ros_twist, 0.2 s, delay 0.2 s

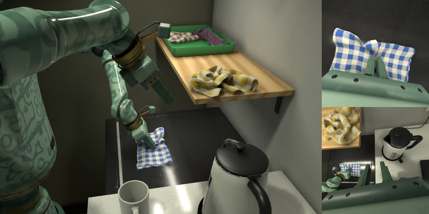R 473 -219 398, 56 8 -83, 13 -99 0, 28. L 492 98 17, 51 -3 -86, -6 -100 0, 8. Base. Camera 348 -768 679, 18 86 -48, 98 -21 -1

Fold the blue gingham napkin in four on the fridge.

right_twist: {linear: {x: 0.000, y: 0.000, z: 0.000}, angular: {x: 0.00, y: 0.00, z: 0.00}}
right_gripper: {position: 0.028}
left_twist: {linear: {x: 0.003, y: 0.003, z: 0.118}, angular: {x: 0.00, y: 0.00, z: 0.04}}
left_gripper: {position: 0.002}
cmd_vel: {linear: {x: 0.000, y: 0.000}, angular: {z: 0.00}}
